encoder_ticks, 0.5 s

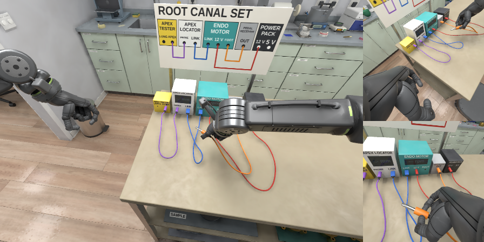R joints 96 32 -106 115 61 -70 139, 492 -21 106, -1 52 -85, 77 -54 -34, 3, tips 15 27 90, 15 48 91, 6 38 53, -8 36 47, -19 35 43. L joints 113 84 -106 111 109 -78 13, 405 332 190, -45 -18 -87, -86 35 37, 18, tips 14 -18 91, 14 -61 91, 5 -36 62, -8 -33 55, -18 -33 50. Torso joints 752. Base. Head 8 46. Camera 133 13 543, 69 9 -72, 14 -99 0
3144,2407,843,3361,2743,1257,3631,3,15,27,90,15,48,91,6,38,53,-8,36,47,-19,35,43,3334,3004,840,3309,3291,1166,2201,18,14,-18,91,14,-61,91,5,-36,62,-8,-33,55,-18,-33,50,752,0,0,2048,2138,2570

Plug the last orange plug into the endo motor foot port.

3145,2374,838,3129,2873,1242,3813,0,16,37,85,17,38,86,6,38,53,-8,36,47,-18,35,43,3333,3004,839,3310,3291,1169,2200,18,13,-18,91,14,-61,91,5,-36,62,-8,-33,55,-18,-33,50,753,0,0,2048,2137,2569
